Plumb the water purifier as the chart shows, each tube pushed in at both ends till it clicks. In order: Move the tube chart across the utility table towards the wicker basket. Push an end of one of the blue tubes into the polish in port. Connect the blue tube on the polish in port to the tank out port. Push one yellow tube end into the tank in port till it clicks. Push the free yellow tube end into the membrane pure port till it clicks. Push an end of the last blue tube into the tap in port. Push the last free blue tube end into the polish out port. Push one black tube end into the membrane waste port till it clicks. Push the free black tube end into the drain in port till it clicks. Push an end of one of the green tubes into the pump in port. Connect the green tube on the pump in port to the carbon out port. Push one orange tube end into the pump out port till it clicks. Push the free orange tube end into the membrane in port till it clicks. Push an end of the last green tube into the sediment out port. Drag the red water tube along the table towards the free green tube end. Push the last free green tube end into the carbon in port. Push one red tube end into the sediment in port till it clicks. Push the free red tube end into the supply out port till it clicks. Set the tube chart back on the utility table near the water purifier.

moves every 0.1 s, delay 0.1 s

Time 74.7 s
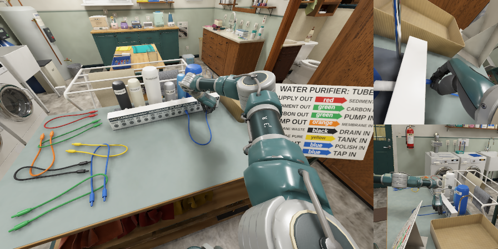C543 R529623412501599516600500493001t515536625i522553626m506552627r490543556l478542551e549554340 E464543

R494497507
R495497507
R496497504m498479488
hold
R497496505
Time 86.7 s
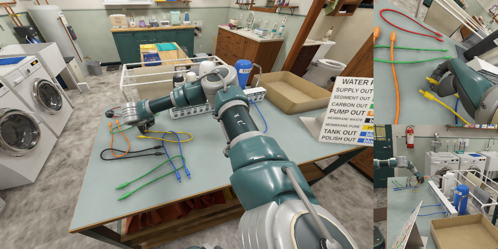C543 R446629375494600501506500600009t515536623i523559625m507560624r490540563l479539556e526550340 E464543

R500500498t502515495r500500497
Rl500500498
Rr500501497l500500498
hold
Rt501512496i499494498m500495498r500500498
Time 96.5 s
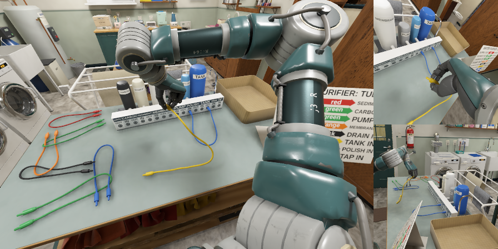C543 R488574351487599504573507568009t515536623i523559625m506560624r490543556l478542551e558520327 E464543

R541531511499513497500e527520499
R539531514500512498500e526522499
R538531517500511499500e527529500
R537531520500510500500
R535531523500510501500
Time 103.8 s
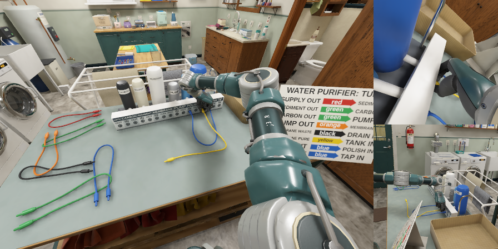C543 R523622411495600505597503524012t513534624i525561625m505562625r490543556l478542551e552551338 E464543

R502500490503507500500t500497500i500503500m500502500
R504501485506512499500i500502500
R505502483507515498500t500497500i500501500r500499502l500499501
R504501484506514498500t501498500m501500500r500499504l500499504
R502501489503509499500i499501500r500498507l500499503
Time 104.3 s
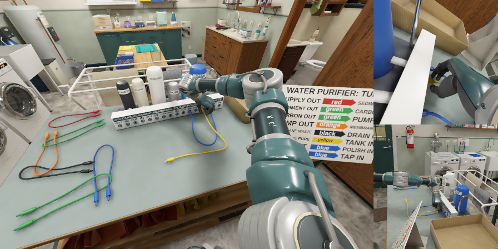C543 R525623405500599516600500503019t514530624i525563625m505564625r490542559l478541553e554551338 E464543

Rt501499501m501501501l501499505
Ri499501501r500500502
Rt501502501i500499501m501498501r500500504l501499505
Rt501506500i500496500m500495500
Rt501506500i500494500m500494500
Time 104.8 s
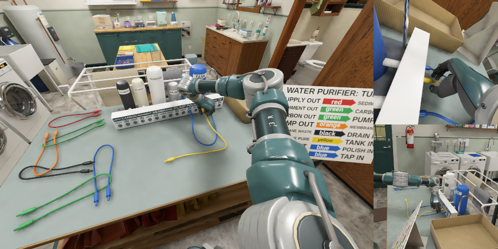C543 R525623405500599516600500502014t515533625i524562625m506561626r490541565l479539559e554551338 E464543

Rt500506500i500494500m500494500
Rt500505500i500495500m500494500
Rt500505500i500494500m500494500
Rt500506499i500494500m500493499
Rt500508499i500494500m500492499
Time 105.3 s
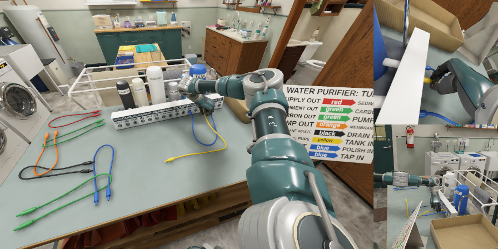C543 R525623405500599516600500502003t516536626i524554626m506555627r490541566l479539560e554551338 E464543

R500499499t499507499i499499499m500494498
Rt500516495i498492497m499492496r500500499l500500499
Rt501527490i496487495m498486493r500500497l500500497
Rt503537483i495482492m498481489l501500497
Rt504542479i495481491m499479487r500500497
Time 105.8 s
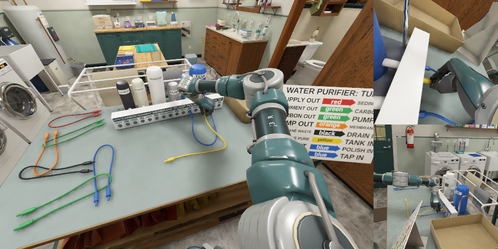C543 R525623405500599516600500502001t515536626i524551626m505554627r490541563l479539557e554551338 E464543

Rr500500497l501501497
R499499500t504542479m498479487
R500499500r500500497l500500498
R501499500i494479490r500501497l500500498
Rl500500498
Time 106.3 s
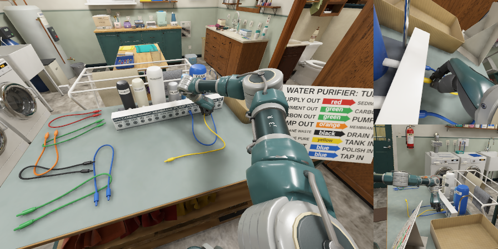C543 R525623405500599515600500502000t516538626i525554627m507554627r490541559l479540554e554551338 E464543

R502499501r500501497l500501498
Ri494478490
R501499500r500501498l500501499
Rl500501499
Rr500501499
R499499501
R498499503501503500500
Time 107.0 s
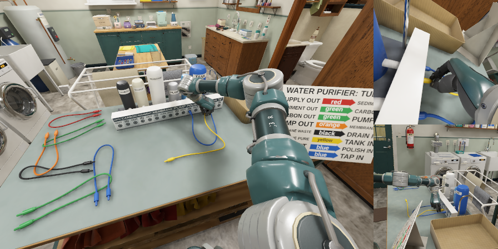C543 R526623405500599515600500502000t516538626i525553627m507554627r490542556l478542551e554551338 E464543

R496499506502507501500
R494498509502509501500
R493497511502508501500
R494497510502505501500
R494497508
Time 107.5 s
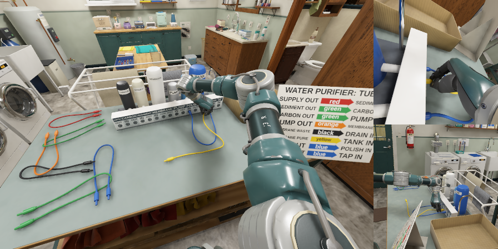C543 R525623407501599515600500491000t516539626i525554627m507554627r490543556l478542551e548553341 E464543

R496498507
R496497505
R497497506
R497497506
R497496506
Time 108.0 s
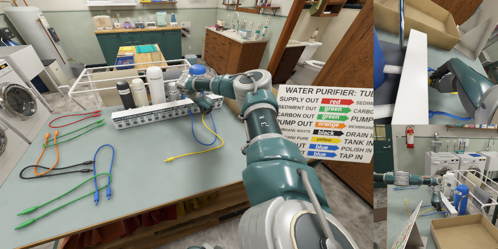C543 R524623407501599515599500490000t516539626i525554627m507554627r490543556l478542551e548552340 E464543

hold
R496496505
R495496505
R494496505
R495497505502499501500
R497498503502494501500
R501499501501490500500
R502499500500490500500
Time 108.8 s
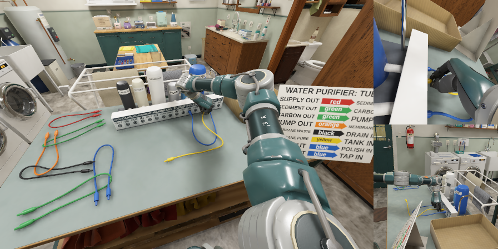C543 R525623407500599516600500499000t516539626i525554627m507554627r490543556l478542551e551552339 E464543

R503499498500492500500
hold
hold
hold
R500500500t503535482i494482492m498482489r499500501
R499500501500502500500t501517492i497497498m499495494r500500503l501498502
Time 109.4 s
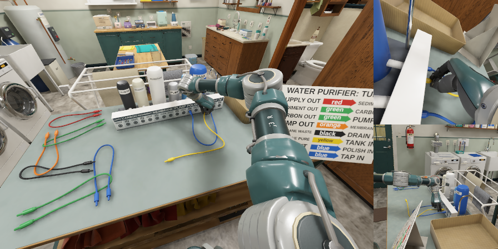C543 R525623406499599515600500504000t516539626i525554627m507554627r490543556l478542551e554551338 E464543

Rt499494498i498510499m500510498r500498508l501498505
R499499499t499486499i500515500m500515499r500499506l501498507
R500498498501500500500t500483500i501516499m500516500r500499503l500499506
R500496496501499500500t500488500i500509499m500508500r500500502
R501488493499495500500t500496500i499502499m500504500r500500502
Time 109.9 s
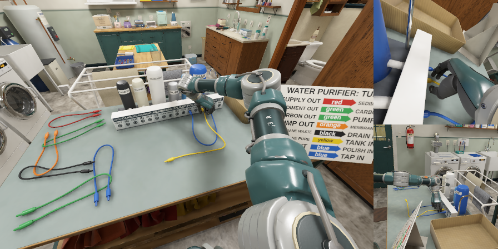C543 R525622406499599516600500503031t515524624i525570625m506570625r490541563l479539559e554551338 E464543

R504479488497490501500r500500502
R508477477496486501500t500501500m500499500r500500502
R512481466496484501500r500499501
R512487463496484501500
R511490468496486501500
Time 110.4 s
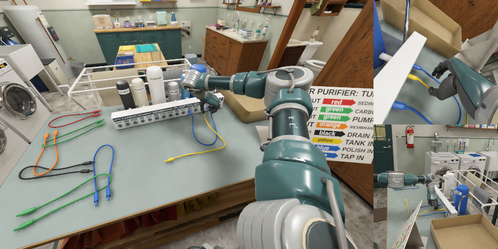C543 R530613392495599508596503529031t515524624i524569625m506570625r490540566l479539559e571548331 E464543

R506495481
R501498493499497500500
hold
hold
hold
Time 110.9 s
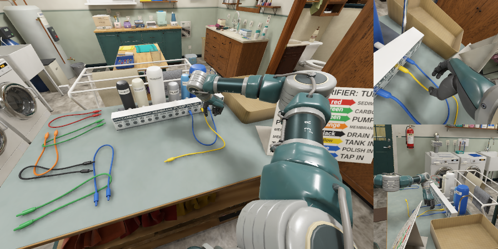C543 R531612389494600507594503533031t515524624i524569625m506569625r490540566l479539559e576548328 E464543

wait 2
B500501500
B502507500
B506518500
B510531500
B514543501
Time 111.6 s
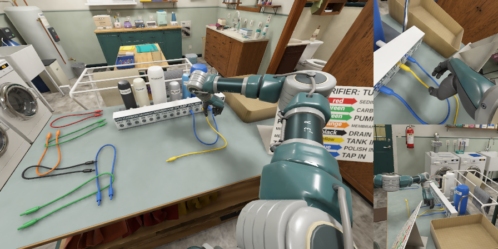C543 R530612389494600506594504533031t515524624i524569625m506569625r490540566l479539559e576548329 E464543

B518553501
B520559501
B521562501
B520561501
B519558501
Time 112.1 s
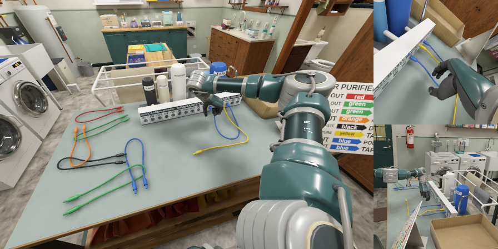C543 R531612389494600507594503533031t515524624i524569625m506569625r490540566l479539559e576548328 E464543

B517552501
B515544501
B511533500
B507520500
hold
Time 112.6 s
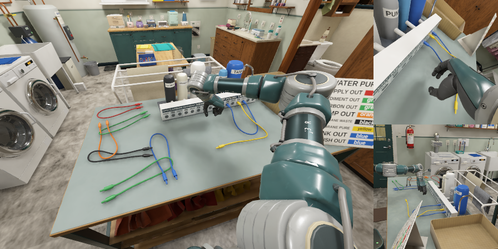C543 R532612390494600507594503533031t515524624i524569625m506569625r490540566l479539559e578548329 E464543

hold
hold
hold
hold
hold
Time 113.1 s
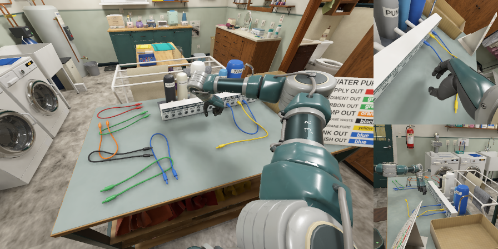C543 R531612389494600507594503533031t515524624i524569625m506569625r490540566l479539559e576548328 E464543

hold
hold
R501499497500499500500
R503500492500493500500
R505501485500487500500
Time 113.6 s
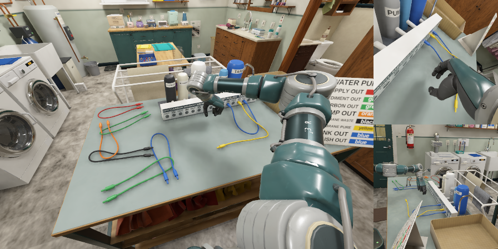C543 R532612388494600506592503539031t515524624i524569625m506569625r490540566l479539559e578549327 E464543

R509502480500480500500
R510502478501475499500
R510502478501472499500
R508502480500471500500
R507502481500471500500
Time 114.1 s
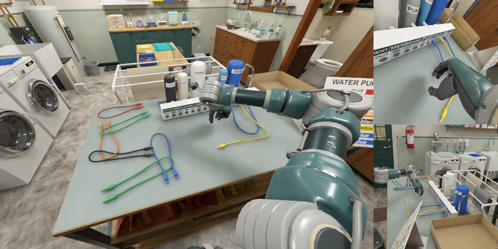C543 R536613378493600503564503577031t515524624i524569625m506569625r490540566l479539559e594556315 E464543

R508502482501472499500
R508502482501472499500
R508502482500472500500e524523462
R508502481500471500500e521526460
R508502481501471500500
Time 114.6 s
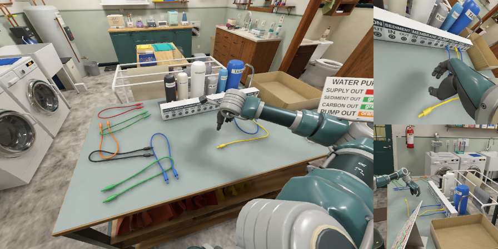C543 R540614370493600500523501597031t515524624i524569625m506569625r490540566l479539559e607568296 E464543

R508502481501472500500
R509502480501472500500
R509502479501472500500e510515463
R510502478501473500500e508514464
R509502479501478500500e505511470
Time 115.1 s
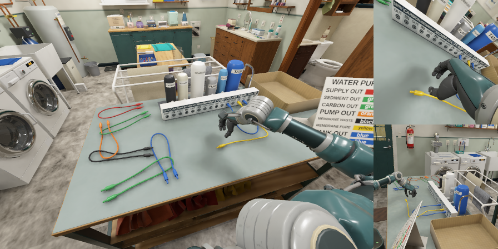C543 R545616360494600498473500596031t515524624i524569625m506569625r490540566l479539559e613576277 E464543

R508502482501485500500e503507476
R504501489500492499500
hold
hold
hold
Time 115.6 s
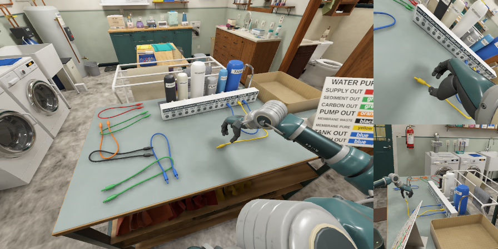C543 R547616355495600498460500592031t515524624i524569625m506569625r490540566l479539559e614578271 E464543

hold
hold
hold
R499500499
hold
R499501499
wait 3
R493508496t500504500i500496500m500496500
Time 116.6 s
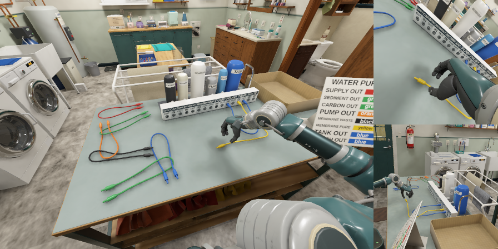C543 R547617355495600498460500592031t515524624i524569625m506569625r490540566l479539559e614578271 E464543

R486515494
R485519493500499500500i500496500m500496500
R488519494t500503500i500496500m500496500e499502502
R493517496t500503500e500500501
R497514498t500503500i500499500m500499500e501496501
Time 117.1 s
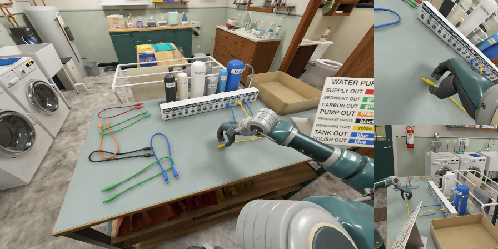C543 R542626352494600497459500591019t515529624i524563625m506563625r490540566l479539559e613577272 E464543

R499512499t500501500e501492502
R499510499t500503500i500499500m500498500e501493502
R500506499t501510498i499495499m500495499r500501498l500501498e501494501
Rt502517494i499491497m500492497r500500497l501500497e500499500
Rt502518494i499491497m500492497r500500497l501501497
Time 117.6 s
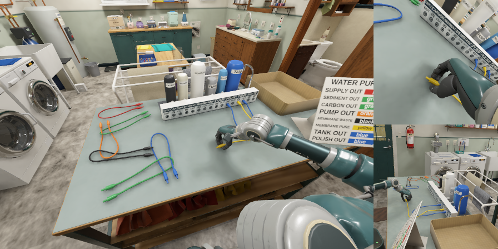C543 R542629353494600498459500591012t515533624i523560625m506560624r490541564l478539558e614574274 E464543

R499505501i499493498r500500497l501501498
Rm499494498r500500497l501501498
Rr500500497l500500498
Rt501516495i499493498m499494498r500500497l500500498
hold
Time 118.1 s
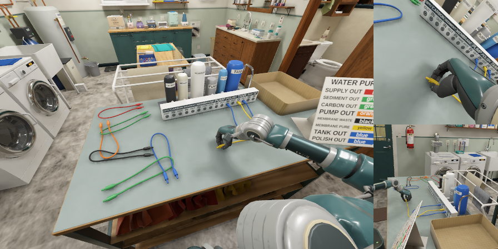C543 R542629353494600498459500591009t515534623i523558624m506558623r490540559l479540554e614574274 E464543

R500504500r500501497l500501498
R500503500
R500502500
Rr499501499l500501499
hold
hold
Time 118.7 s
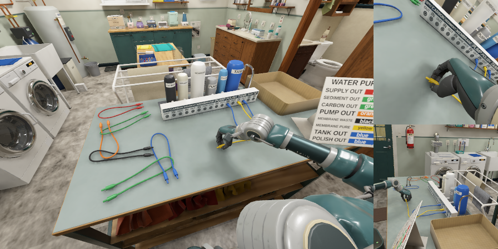C543 R542629352494600497459500591009t515535623i523558624m506558624r490542556l478542551e614574273 E464543

R499489505500502500500r500501499
R498478511500504500500
R496477517500514500500e496498518
R495484519499524500500e493498526
R495490520499529500500e491496531
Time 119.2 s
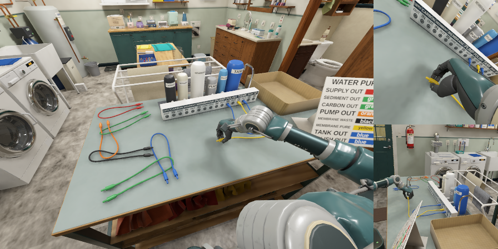C543 R540620360493600498482501598009t515535623i523559625m506559624r490543556l478542551e612573280 E464543

R496493519499530500500
R497495517500531500500
R496495516500531500500
R496496515499531500500
R497496515499530500500
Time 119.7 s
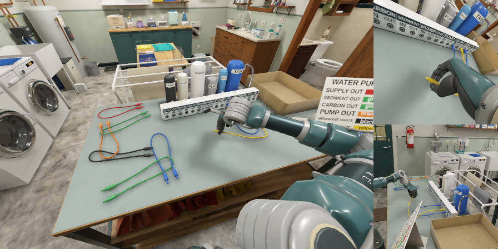C543 R539618369492600501537502593009t515535623i523559625m506559624r490543556l478542551e606566298 E464543

R497496515499530500500
R497496515500531500500
R497496516500531500500
R497496516500530500500
R496496517500530501500e472482527
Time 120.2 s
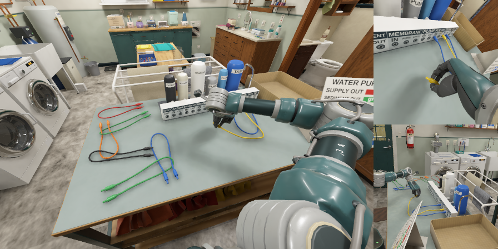C543 R538617378493600504580503560009t515535623i523559625m506559624r490543556l478542551e593557315 E464543

R496496518500529501500t501514495m500492496r500501500
R497495519500524500500
R497496516500517500500
R498497509500509500500
hold
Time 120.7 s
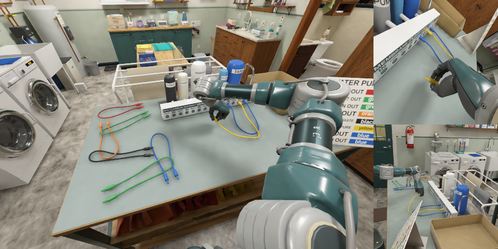C543 R536615385494600506595504532009t515535623i523558625m506559624r490543556l478542551e581550325 E464543

R500499499
hold
hold
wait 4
R501498498
hold
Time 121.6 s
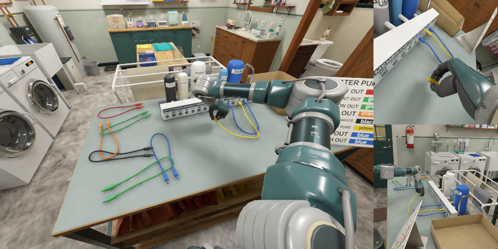C543 R537615386494600506595503532009t515535623i523558625m506559624r490543556l478542551e581551325 E464543

hold
hold
R496505512500501500500
R493510525
R490514533499502499500t502514495
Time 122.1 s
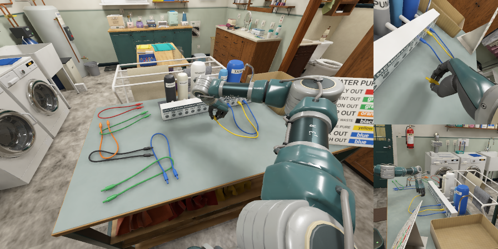C543 R535618393494600506595504531009t515535623i523558625m506559624r490543556l478542551e577550328 E464543

R490513533
R491509529500501500500
R493505522
R496501512
hold
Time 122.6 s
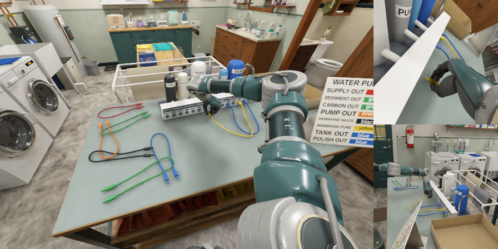C543 R531622404495600505595504530009t515535623i523558625m506559624r490543556l478542551e565551334 E464543

hold
R500499498
R500499499
R498499503
R497499507
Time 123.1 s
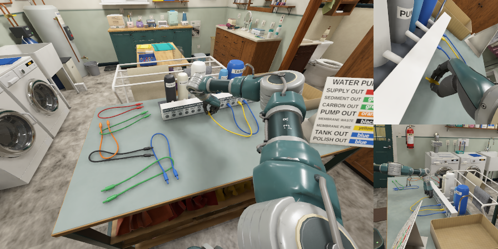C543 R531622406494600505595504530009t515535623i523558625m506559624r490543556l478542551e564551334 E464543

R496499508499500500500
R497499507
R498499505
R499499504
hold
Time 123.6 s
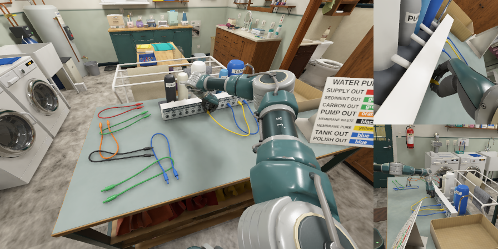C543 R530622409494600504595504530009t515535623i523558625m506559624r490543556l478542551e560551336 E464543

hold
hold
R500499499t503518493i498490496m499490495
R499499500501501500500t504527488i498486494m499486493
R498499501501502500500t505528487
R498498502501503500500t505529487i498484494m500485493
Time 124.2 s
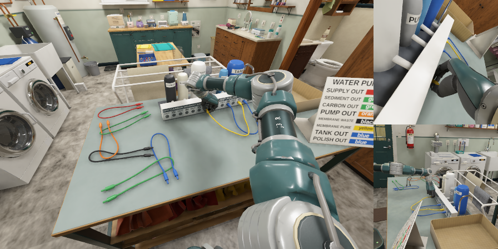C543 R529622410494600505596504529008t515535623i523558624m506558624r490543556l478542551e559551336 E464543

R498498503500505500500t505530487
R498498505500505500500m499484492
R497499504501503500500
hold
R498498500t507531486i497487494
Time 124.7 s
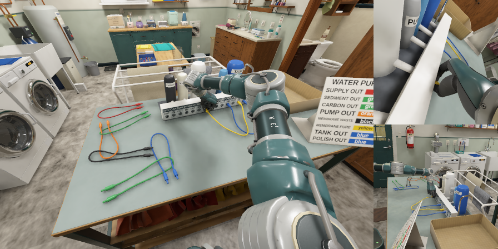C543 R529622412495600505597504523007t514535624i524556624m509558624r490543556l478542551e555552338 E464543

hold
Rt505524490i497490495m496487493
R499498499t502508498i499496499m498496499
R499498497t500499500i501500500m501500500
Rt500499500i501501500m502501500
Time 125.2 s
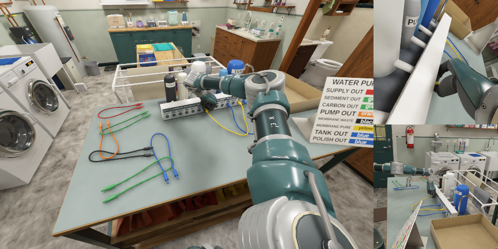C543 R529622411495600506597504523010t514533624i525558625m509559625r490543556l478542551e556552337 E464543

R500498497500501500500t500498500i500501500m501502500
Rt500498500i500502500
R500499496501502500500t500496500i500504500m500504500r500499501l500499501
R502500491503507499500i499505500m498504500r500500503l500500503e500499500
R504501485505512498500t501498500r500499504l501498505e503497498
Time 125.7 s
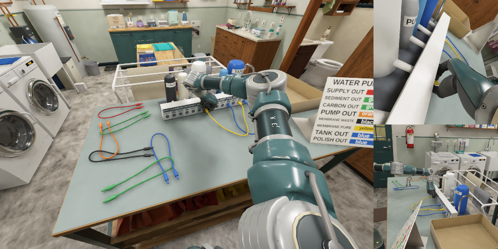C543 R529622409496600509599502516019t514529624i524563625m509564625r490543558l478541553e557551337 E464543

R504502483506514498500m497501500r500497505l500499503
R503502484506513499500r500498505l501498504
R501501490504508499500r500499505l501499504
Rl501499503
R500499498r500500502l500500502
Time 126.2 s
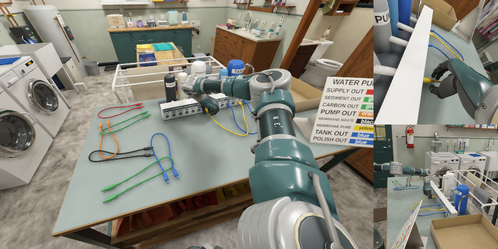C543 R531623405500599516600500502021t515529624i524564625m506565625r490540565l479539559e558551337 E464543

Rt500502500i500498500m500498500r500500501
Rt500504500i500496500m500496500
hold
Rt500503500i500496500m500496500
Rt500503500i500496500m500496500
R499499499t500503500i500496500m500496500
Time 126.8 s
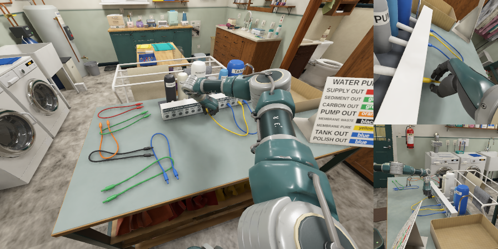C543 R531623405500599516600500502011t515534624i524559625m506560625r490540566l479539560e558551336 E464543

Rt500503500i500496500m500495500
R499499499t500503500i500496500m500495500
Rt500503500i500496500m500494499
Rt500504500i500495500m500494499
Rt500505500i500495500m500493499
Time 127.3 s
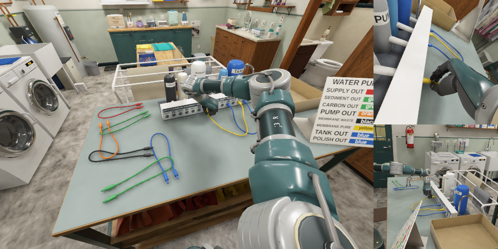C543 R531623405500599516600500502004t515536625i524553626m507556626r490540566l479539560e558551337 E464543

Rt500506500i500500499m500493499
Rt500509497i499495498m499494497
Rt502524491i497488495m498487493r500500498l500500498
Rt503535483i495482493m498481489r500500497l501500497
Rt505539480i494481491m498479488
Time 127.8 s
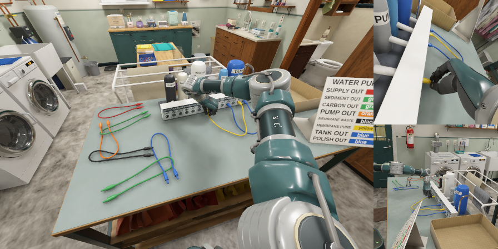C543 R531623405500599516600500502002t515536625i524551626m506554627r490540564l479539558e558551337 E464543

Rr500500497l501501497
Rt505539480r500500497
R500500499i494481491l500500498
R501500500r500500497l500500498
Rl500500498
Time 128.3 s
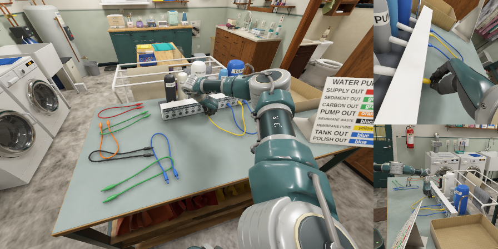C543 R531623405500599516600500502001t515536625i524551626m506553627r490540560l479540555e558551337 E464543

R501499501r500501497l500501498
Rl500501498
hold
Rr499501499l500501499
Rl500501499
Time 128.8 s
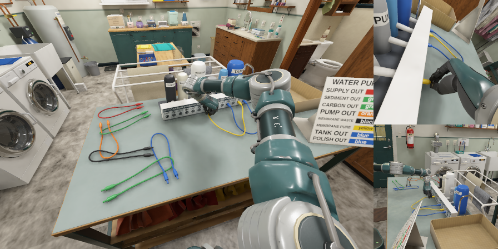C543 R531623405500599516600500502001t515536625i525550626m506553627r490542557l478542551e558551337 E464543

Rr500501499
R499500501500501500500r500501499
R498500504501504501500
R496500506501506501500
R494499509502508501500r500501500
R493499510502508501500
R493498510502505501500
